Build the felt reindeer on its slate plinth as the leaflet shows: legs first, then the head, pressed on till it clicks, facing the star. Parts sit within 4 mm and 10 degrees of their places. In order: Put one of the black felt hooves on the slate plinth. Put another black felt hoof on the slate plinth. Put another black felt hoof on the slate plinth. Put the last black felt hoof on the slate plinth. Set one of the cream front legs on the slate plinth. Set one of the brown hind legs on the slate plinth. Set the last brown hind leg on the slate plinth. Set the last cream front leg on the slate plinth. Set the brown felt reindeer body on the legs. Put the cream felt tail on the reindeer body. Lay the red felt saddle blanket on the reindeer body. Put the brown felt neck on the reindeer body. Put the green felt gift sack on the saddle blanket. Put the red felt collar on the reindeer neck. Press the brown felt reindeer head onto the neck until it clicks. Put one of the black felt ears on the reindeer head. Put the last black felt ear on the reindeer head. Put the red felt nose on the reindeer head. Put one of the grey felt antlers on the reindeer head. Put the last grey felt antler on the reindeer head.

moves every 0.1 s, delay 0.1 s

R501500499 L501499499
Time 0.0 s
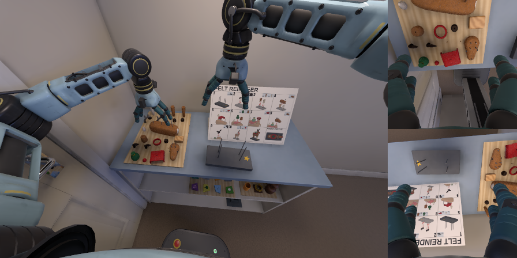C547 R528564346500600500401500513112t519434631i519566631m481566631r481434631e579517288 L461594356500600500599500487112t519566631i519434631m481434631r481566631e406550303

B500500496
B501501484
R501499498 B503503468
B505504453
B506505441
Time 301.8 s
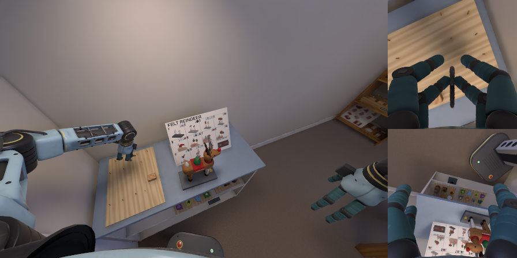C547 R607607285500600500421500439112t519434631i519566631m481566631r481434631e628565213 L415655350465593503508500600022t519519631i519481631m481490631r481510631e397565295

L567471505499520499500
L566471503499520499500
L566471502499520499500
L566471500499521499500
L567472499499521499500
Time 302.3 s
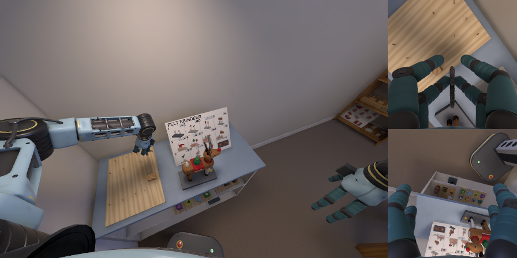C547 R607607285500600500421500439112t519434631i519566631m481566631r481434631e628565213 L441643353468594512535500594022t519519631i519481631m481490631r481510631e405562303

L567472498500520498500
L567471496500520498500
L566471495499520498500
L566471493499521499500e537488518
L565472492499521499500
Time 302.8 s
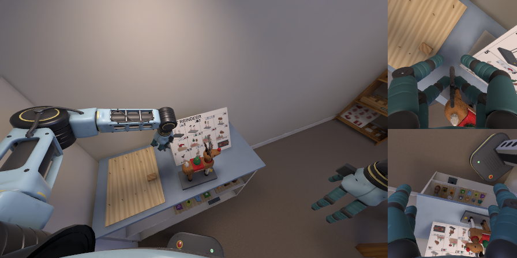C547 R607607285500600500421500439112t519434631i519566631m481566631r481434631e628565213 L468632353473594519559500581022t519519631i519481631m481490631r481510631e418559311

L565472490499520499500
L565472489499520499500
L565471487499520499500
L565471486499520498500
L565472485499520498500
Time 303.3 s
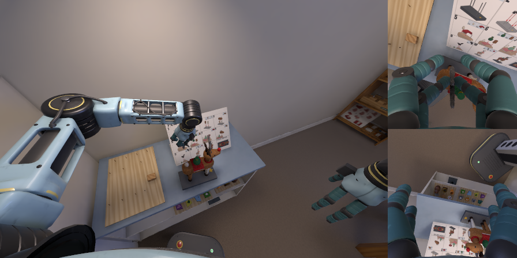C547 R607607285500600500421500439112t519434631i519566631m481566631r481434631e628565213 L494621349480595524579501561022t519519631i519481631m481490631r481510631e434555316

L564473485499520499500
L563476485500520499500e549490501
Re500498501 L560482486500519499500e546491497
L543498489500514499500
L525513493
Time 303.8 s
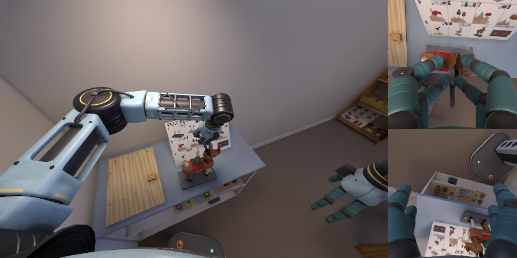C547 R607607285500600500421499439112t519434631i519566631m481566631r481434631e628565213 L520613345487595527592501538022t519519631i519481631m481490631r481510631e452552317

L509516497500504499500
hold
hold
hold
hold
